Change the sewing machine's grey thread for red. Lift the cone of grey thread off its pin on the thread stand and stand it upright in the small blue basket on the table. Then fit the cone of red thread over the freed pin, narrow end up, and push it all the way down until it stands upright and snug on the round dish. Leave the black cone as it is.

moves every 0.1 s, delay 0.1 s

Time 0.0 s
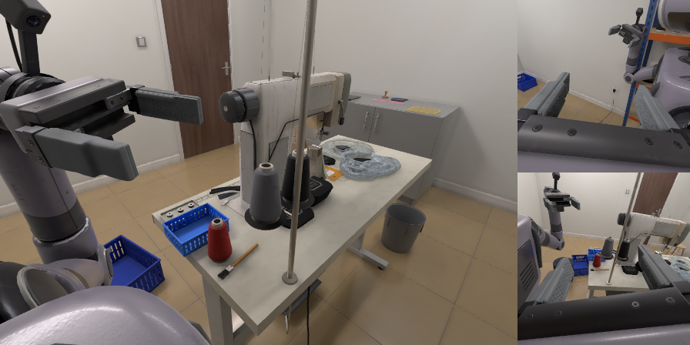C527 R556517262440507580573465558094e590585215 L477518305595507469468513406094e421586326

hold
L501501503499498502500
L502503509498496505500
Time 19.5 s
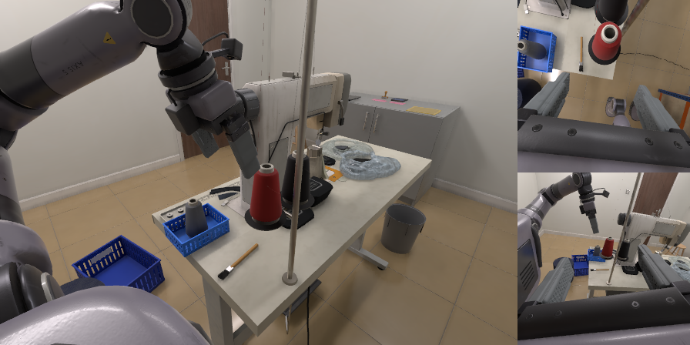C527 R556518262440507580573465558094e590585215 L484543342527592527569500428094e404524327

L500500500
hold
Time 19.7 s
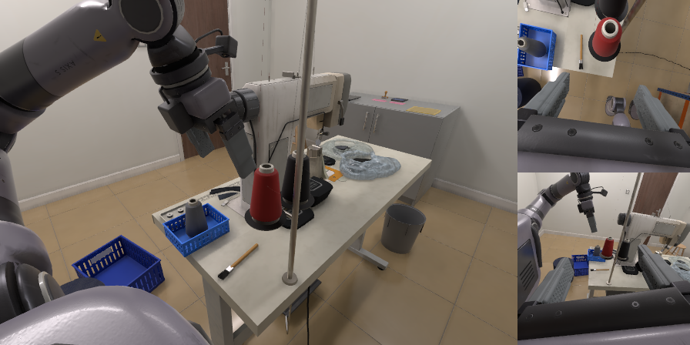C527 R556518262440507580573465558094e590585215 L484543342527593526569500428094e404524327

hold
hold
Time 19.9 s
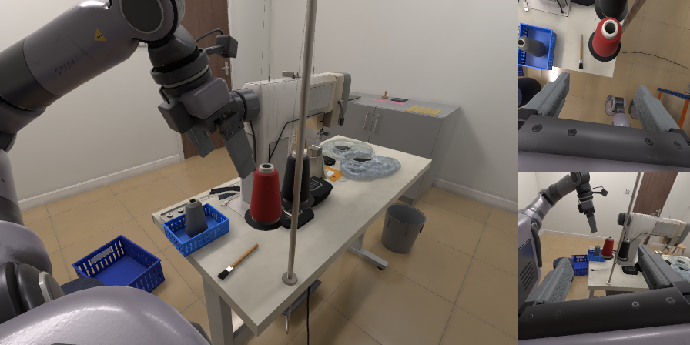C527 R556518262440507580573465558094e590585215 L484543342527593526569500428094e404524327

hold
hold
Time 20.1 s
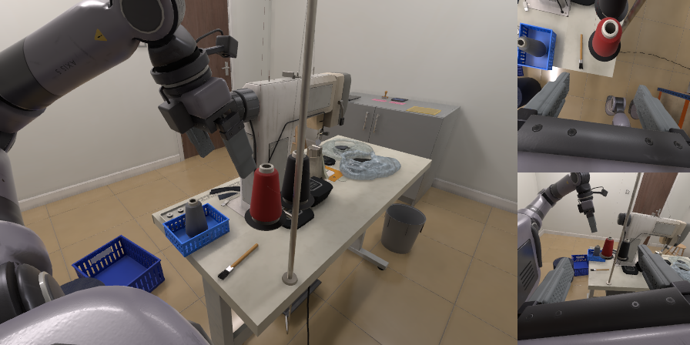C528 R556518262440507580573465558094e590585215 L484543342527593526569500428094e404524327

hold
hold
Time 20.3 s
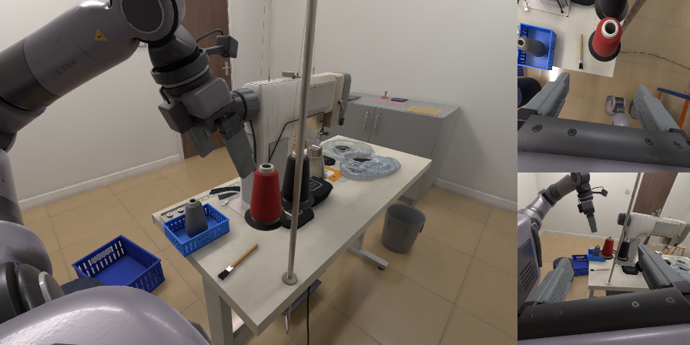C527 R556518262440507580573465558094e590585215 L484543342527593526569500428094e404524327

hold
hold
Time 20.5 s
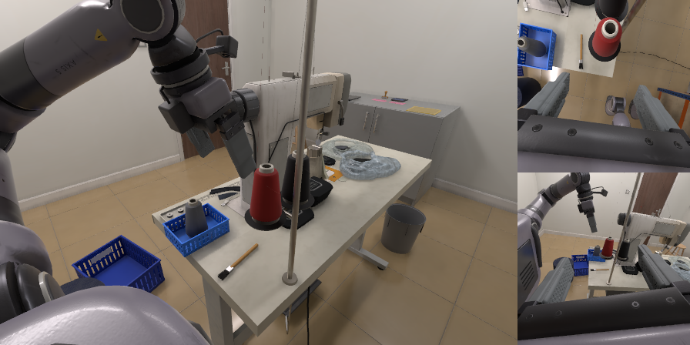C527 R556518262440507580573465558094e590585215 L484543342527593526569500428094e404524327

done
